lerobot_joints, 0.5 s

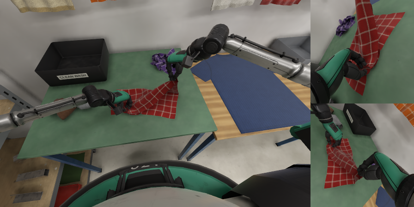R joints 55 60 -59 117 66 -61 13, 457 -146 1050, 0 0 -100, 77 64 0, 0, tips 15 41 125, 24 49 125, 6 53 126, -10 43 57, -21 41 52. L joints 58 48 -88 102 49 -38 21, 445 86 875, 0 1 -100, -71 71 1, 8, tips 15 -34 124, 24 -59 125, 6 -56 126, -9 -40 65, -21 -39 59. Torso joints 377. Base. Head -9 54. Camera 80 -11 1424, 56 -9 -82, -15 -99 0
{"right_j1.pos": 54.9, "right_j2.pos": 60.2, "right_j3.pos": -58.8, "right_j4.pos": 117.4, "right_j5.pos": 66.0, "right_j6.pos": -60.5, "right_j7.pos": 13.4, "right_grip.pos": 0, "right_thumb_x.pos": 15.0, "right_thumb_y.pos": 41.1, "right_thumb_z.pos": 125.2, "right_index_x.pos": 23.6, "right_index_y.pos": 48.6, "right_index_z.pos": 125.2, "right_middle_x.pos": 6.4, "right_middle_y.pos": 53.0, "right_middle_z.pos": 125.8, "right_ring_x.pos": -9.9, "right_ring_y.pos": 42.7, "right_ring_z.pos": 57.2, "right_little_x.pos": -21.3, "right_little_y.pos": 41.4, "right_little_z.pos": 51.9, "left_j1.pos": 57.6, "left_j2.pos": 47.9, "left_j3.pos": -88.2, "left_j4.pos": 102.2, "left_j5.pos": 49.2, "left_j6.pos": -37.9, "left_j7.pos": 20.9, "left_grip.pos": 9, "left_thumb_x.pos": 15.0, "left_thumb_y.pos": -33.9, "left_thumb_z.pos": 124.3, "left_index_x.pos": 24.2, "left_index_y.pos": -58.6, "left_index_z.pos": 125.4, "left_middle_x.pos": 6.2, "left_middle_y.pos": -56.1, "left_middle_z.pos": 125.5, "left_ring_x.pos": -9.5, "left_ring_y.pos": -40.0, "left_ring_z.pos": 65.4, "left_little_x.pos": -21.3, "left_little_y.pos": -39.2, "left_little_z.pos": 59.4, "t1.pos": 376.7, "forward.pos": 0.0, "left.pos": 0.0, "turn_left.pos": 0.0, "pan.pos": -8.6, "tilt.pos": 54.4}

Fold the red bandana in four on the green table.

{"right_j1.pos": 55.0, "right_j2.pos": 60.1, "right_j3.pos": -58.8, "right_j4.pos": 117.2, "right_j5.pos": 66.0, "right_j6.pos": -60.5, "right_j7.pos": 13.3, "right_grip.pos": 0, "right_thumb_x.pos": 15.9, "right_thumb_y.pos": 51.1, "right_thumb_z.pos": 122.1, "right_index_x.pos": 22.2, "right_index_y.pos": 44.2, "right_index_z.pos": 124.0, "right_middle_x.pos": 6.4, "right_middle_y.pos": 48.7, "right_middle_z.pos": 123.6, "right_ring_x.pos": -10.0, "right_ring_y.pos": 43.0, "right_ring_z.pos": 57.1, "right_little_x.pos": -20.6, "right_little_y.pos": 40.5, "right_little_z.pos": 52.7, "left_j1.pos": 57.3, "left_j2.pos": 47.8, "left_j3.pos": -88.3, "left_j4.pos": 101.7, "left_j5.pos": 49.0, "left_j6.pos": -37.6, "left_j7.pos": 20.7, "left_grip.pos": 0, "left_thumb_x.pos": 15.0, "left_thumb_y.pos": -41.8, "left_thumb_z.pos": 124.7, "left_index_x.pos": 24.1, "left_index_y.pos": -48.3, "left_index_z.pos": 125.6, "left_middle_x.pos": 6.2, "left_middle_y.pos": -47.2, "left_middle_z.pos": 125.7, "left_ring_x.pos": -9.5, "left_ring_y.pos": -40.0, "left_ring_z.pos": 65.3, "left_little_x.pos": -21.1, "left_little_y.pos": -39.1, "left_little_z.pos": 58.9, "t1.pos": 376.6, "forward.pos": 0.0, "left.pos": 0.1, "turn_left.pos": 0.0, "pan.pos": -8.6, "tilt.pos": 54.4}
